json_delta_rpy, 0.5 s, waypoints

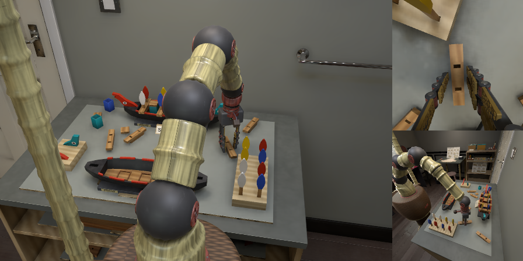R 723 -93 37, 0 0 -100, -37 93 0, 40. Base. Camera -445 -139 966, 80 13 -59, 15 -99 -1

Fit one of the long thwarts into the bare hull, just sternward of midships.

{"arm": {"position": {"x": 0.2, "y": 0.0, "z": 0.2}, "rotation": {"roll": 0.0, "pitch": 0.1, "yaw": 0.3}, "grip": 0.12}}
